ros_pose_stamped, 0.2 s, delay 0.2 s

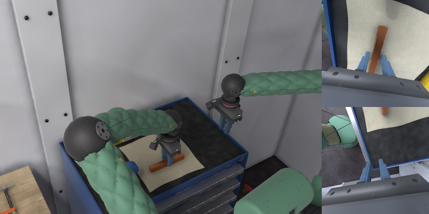R 538 -217 167, 0 0 -100, 100 0 0, 22. L 610 -1 28, 0 0 -100, 100 0 0, 34. Base. Camera -258 606 1148, 66 -42 -62, -51 -86 4
right_pose: {position: {x: 0.5385, y: -0.2174, z: 0.1667}, orientation: {x: -0.706, y: -0.708, z: -0.001, w: 0.001}}
right_gripper: {position: 0.0216}
left_pose: {position: {x: 0.6099, y: -0.0006, z: 0.0281}, orientation: {x: -0.705, y: -0.709, z: 0.000, w: 0.001}}
left_gripper: {position: 0.0336}
base: {forward: 0.0000, left: 0.0000, turn_left: 0.000}

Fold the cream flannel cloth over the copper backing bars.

right_pose: {position: {x: 0.5368, y: -0.1708, z: 0.1332}, orientation: {x: -0.706, y: -0.708, z: -0.001, w: 0.000}}
left_pose: {position: {x: 0.5931, y: 0.0183, z: 0.0571}, orientation: {x: -0.705, y: -0.709, z: -0.001, w: 0.003}}
left_gripper: {position: 0.0216}
